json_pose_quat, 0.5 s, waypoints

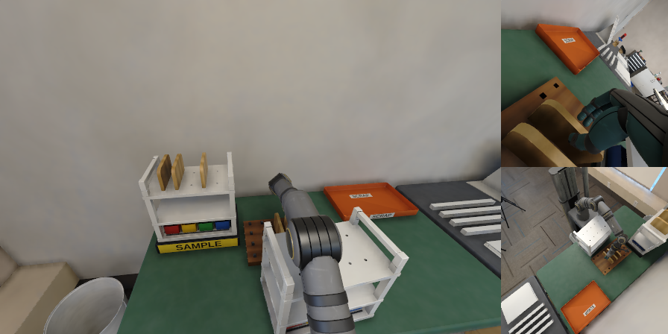R 582 -125 846, 0 0 -100, -1 -100 0, 22, tips 13 22 104, 17 57 105, 3 57 105. Base. Camera 30 148 1438, 85 -10 -52, -12 -99 0
{"arm": {"position": [0.582, -0.125, 0.846], "rotation": [0.002, 1.000, -0.003, 0.001], "gripper": 0.022, "thumb": [0.013, 0.022, 0.104], "index": [0.017, 0.057, 0.105], "middle": [0.003, 0.057, 0.105]}, "base": [0.000, 0.000, 0.000]}

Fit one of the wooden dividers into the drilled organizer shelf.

{"arm": {"position": [0.582, -0.124, 0.835], "gripper": 0.017, "thumb": [0.013, 0.025, 0.104], "index": [0.017, 0.054, 0.105], "middle": [0.003, 0.053, 0.105]}}
